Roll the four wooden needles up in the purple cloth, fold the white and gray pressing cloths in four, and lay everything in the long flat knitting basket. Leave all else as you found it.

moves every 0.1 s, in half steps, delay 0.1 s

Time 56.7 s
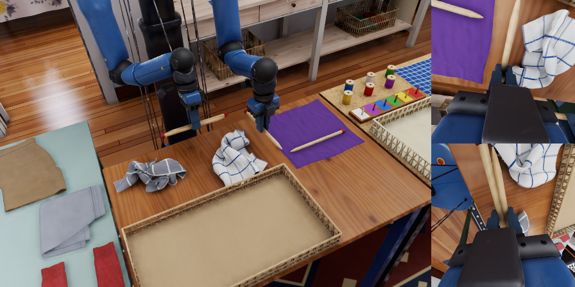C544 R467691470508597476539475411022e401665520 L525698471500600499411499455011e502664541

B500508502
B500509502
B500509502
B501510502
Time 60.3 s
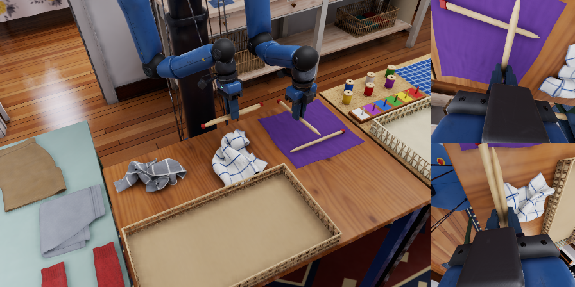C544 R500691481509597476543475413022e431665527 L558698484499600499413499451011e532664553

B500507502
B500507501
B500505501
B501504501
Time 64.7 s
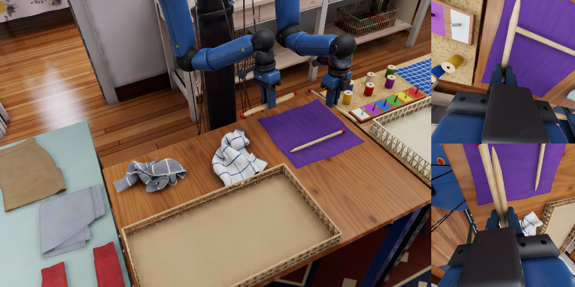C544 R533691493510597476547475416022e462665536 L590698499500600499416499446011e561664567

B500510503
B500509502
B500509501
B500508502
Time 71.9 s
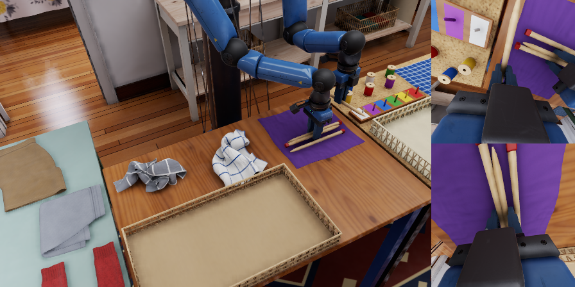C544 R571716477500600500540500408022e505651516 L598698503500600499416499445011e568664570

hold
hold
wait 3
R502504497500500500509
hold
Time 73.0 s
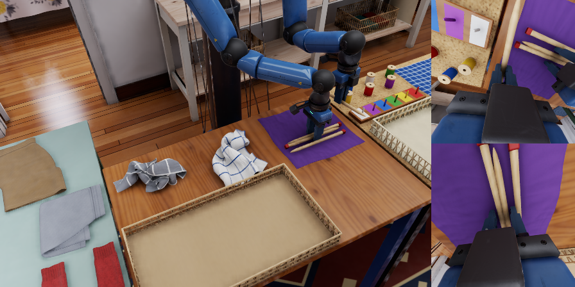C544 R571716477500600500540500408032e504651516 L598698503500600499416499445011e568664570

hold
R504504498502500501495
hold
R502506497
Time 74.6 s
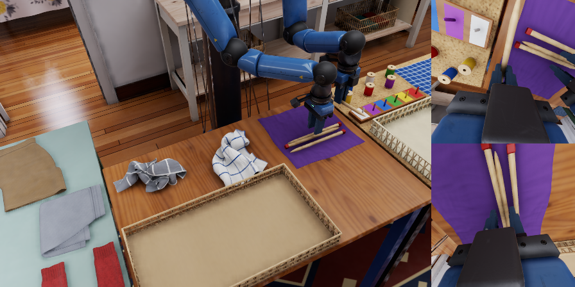C544 R571706477500600500538500407027e504652516 L598698503500600499416499445011e568664570

R484484495500530500500
R475482494500530500504
R465484494502530501500
R458486493502530501500
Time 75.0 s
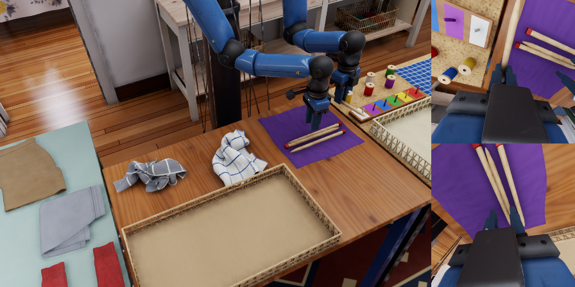C544 R566702477500600500516500401031e500654517 L598698503500600499416499445011e568664570

R449488492500530500500
R440488493500530500500
R432490492500530500500
R426492490502530501503
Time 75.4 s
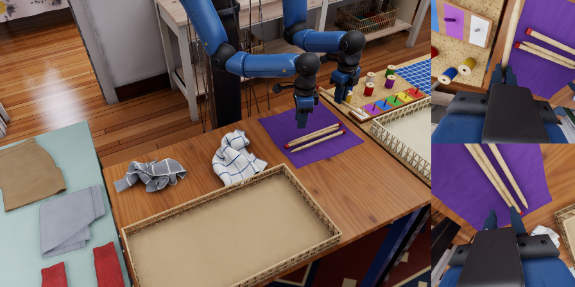C544 R554698476501600500493500400031e491659520 L598698503500600499416499445011e568664570

R418494489502528501500
R411496489500528503504
R405502487499530502500
R426506490500524500500
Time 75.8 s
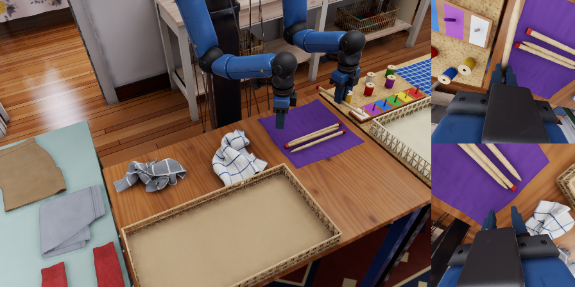C544 R532696473501600500468500405035e479663525 L598698503500600499416499445011e568664570

R466506495500510500500
hold
hold
hold
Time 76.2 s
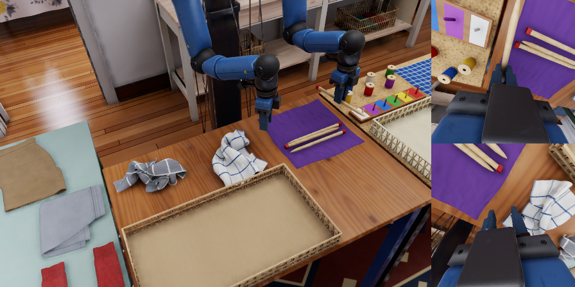C544 R527696473501600500464500407035e477663527 L598698503500600499416499445011e568664570

hold
R501504496500496500500 L492504494500514500500
R502504494500492500500 L486504489500528500500
R505504494500490500500 L484504485500532500500
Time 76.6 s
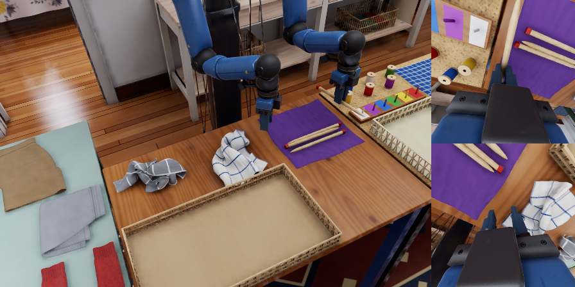C544 R527696473501600499466500406035e477663526 L597698503500600499412499452011e568664570

R506504492500490500500 L484504485500530500500
R506504492500488500500 L484504485500532500500
R504504491500488500500 L485504484500532500500
R506504489500490500500 L485504484500530500500
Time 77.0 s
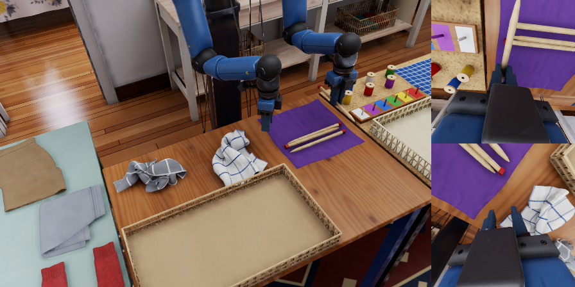C544 R528696472501600499474500404035e478663525 L593698500500600499403499474011e567664569

R506504489500490500497 L483504483500532500500
R506506489500490500497 L484504481500532500500
R507506488500490500500 L484506481500530500500
R505506486500490500500 L484506481500530500500
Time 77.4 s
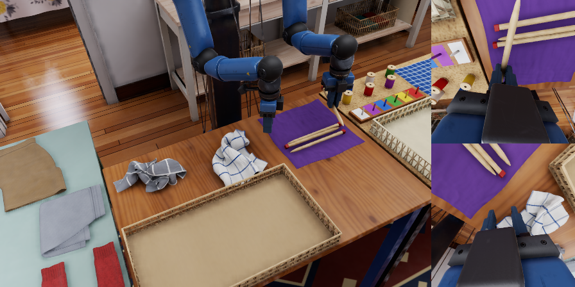C544 R529697470501600499481500402033e479662524 L589698496500600499400500498011e567664567

R505504486500490500500 L484506481500532500500
R505504486500490500500 L484506481500532500500
R506506485500490500500 L485506479500532500500
R506506485502490501500 L484506478500532500500
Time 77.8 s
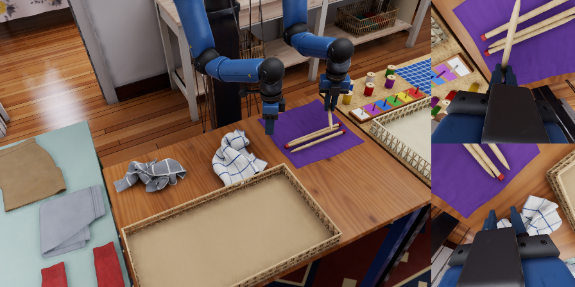C544 R530697467501600499489500401032e480662522 L585699493500600499403500523011e567663564

R506506485500490500500 L484506478501530498500
R506506485500488500500 L485506476501530498500
R507506483500488500500 L485506476500532500500
R507506483500490500500 L485508476500532500500
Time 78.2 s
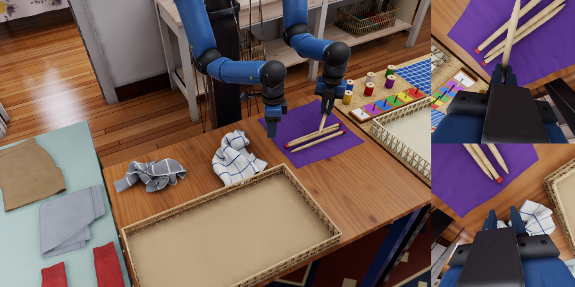C544 R531697464501600500498500400032e482661520 L582700488500600500411500546011e566662561

R506506482500490500500 L485508476500530500500
R506506482500490500500 L485508476500530500500
R506506482500490500497 L483508475500532500500
R507506483500490500497 L483508475500532500500
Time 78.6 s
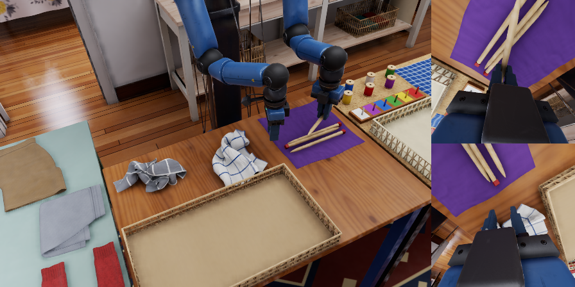C544 R532698460501600500506500400032e483660517 L578701483500600500427500568011e566661557

R509506482500490500500 L483508475500532500500
R507506480500490500500 L486508475500530500500
R507506480500488500500 L485510474500530500500
R507510478500484500500 L483520470500526500500
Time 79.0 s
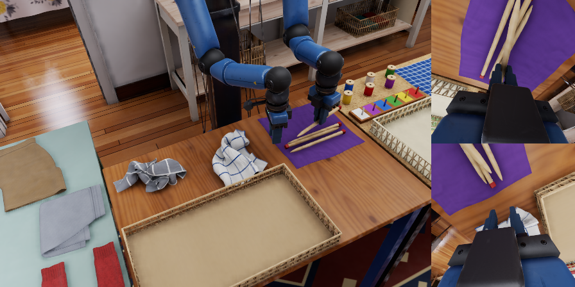C544 R533698457501600500514500401029e485659514 L575701479500600500443500582011e565660553

R509510474500480500500 L482530467500520500500
R508510476500478500500 L485534469500518500500
R505508479500480500500 L489536474500518500500
R505506486500488500500 L495530484
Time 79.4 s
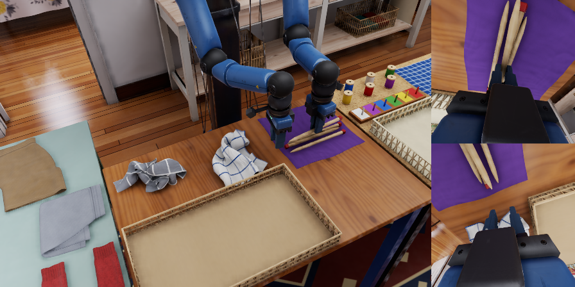C544 R535700453501600500529500404029e487657511 L571707473500600500457500590011e565658548

L499522494499504502500
L501520498
L501518498500500500500
L501514496
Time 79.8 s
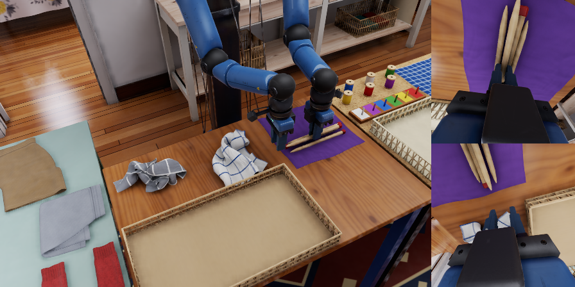C544 R535700452501600500532500405029e487657511 L570712472500600500460500592011e565658549

L501510496
hold
L501506498
hold
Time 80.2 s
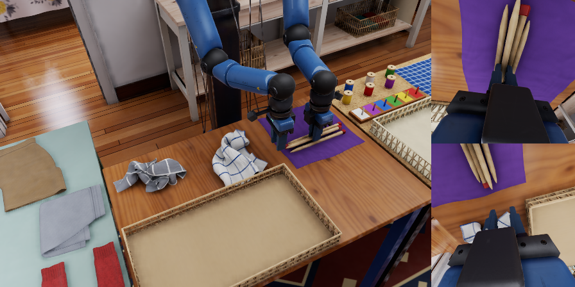C544 R535700452501600500532500405029e487657511 L570713471500600500460500592011e565658549

hold
hold
L501504496
hold
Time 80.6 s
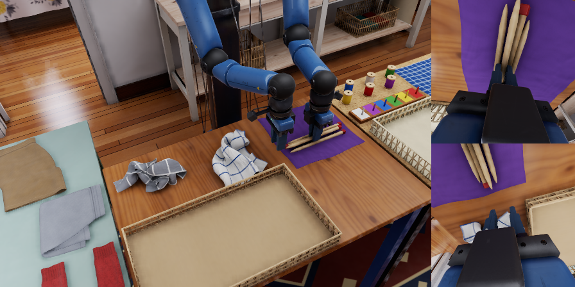C544 R535700452501600500532500405029e487657511 L570713472500600500460500592011e565658549

hold
hold
L500504497500500500510
L500504497500500500509
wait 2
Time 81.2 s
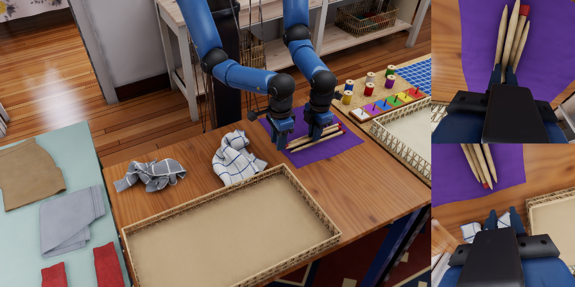C544 R535700452501600500532500405029e487657511 L570713472500600499460501592021e564658549

hold
hold
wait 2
R518508493499496502500 L505488496
R536512489499494502500 L509472494500500500504
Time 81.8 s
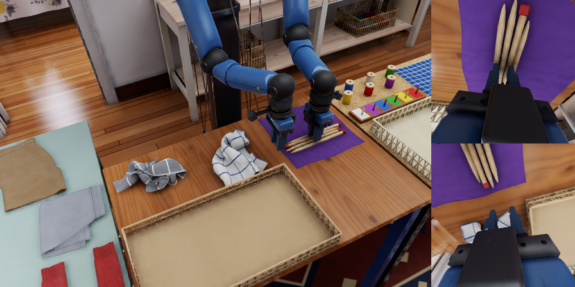C544 R536700452500600500533500406029e488656510 L570711472500600500460500592020e565658549

R540512487499494502500 L515472494
R538514489500494500500 L519482494
R536514489500496500500 L523494492
R533514489 L527502490502500501505
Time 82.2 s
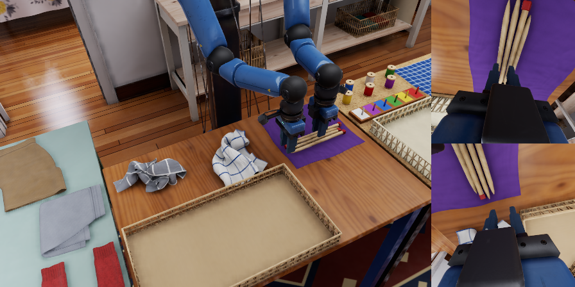C544 R544702450500600500537500407029e493653507 L574706471500600499460501592024e566657547

R533512489500498500500 L534504491
R531514488 L540504490
R531514488500498500500 L548506488
R530514490500498500500 L556506489
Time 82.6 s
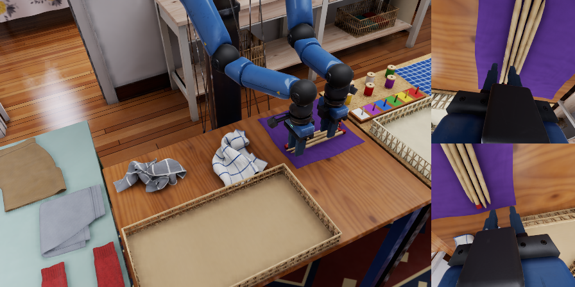C544 R551705448499600500538500407029e498649504 L585707469499600500460500592025e569656545

R527514490500498500500 L562506486
R527514490500498500500 L567506487500500497503
R526514492500498500500 L574506485
R522514491 L571508485500500500500
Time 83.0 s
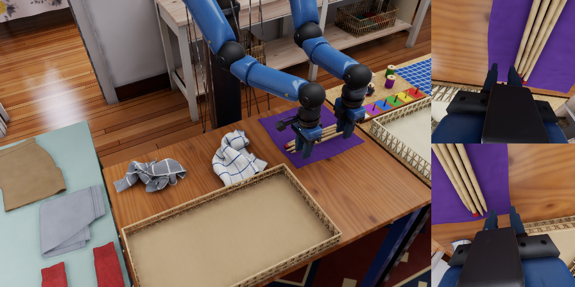C544 R556707447499600500539500408029e502646501 L598707467500600500460500592025e575653541

R513512492500498500500 L546506489
L516506495
R502504497
hold
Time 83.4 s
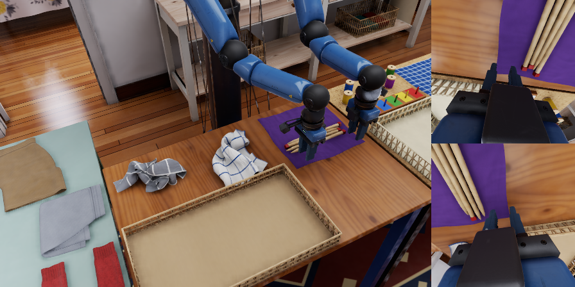C544 R557707446499600499540500408029e503645501 L603707466500600500460500592028e578651539

hold
hold
hold
hold
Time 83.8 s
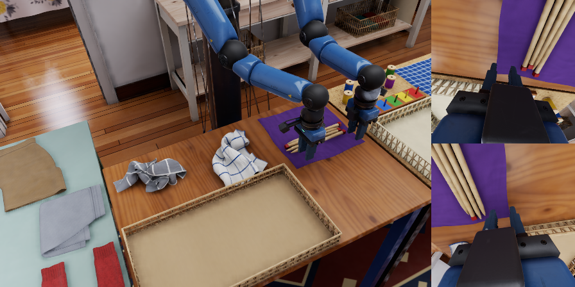C544 R557707446499600499540500408029e503645501 L603707466500600500460500592028e578652539

hold
R504506495 L502506494
R505506494
hold
hold
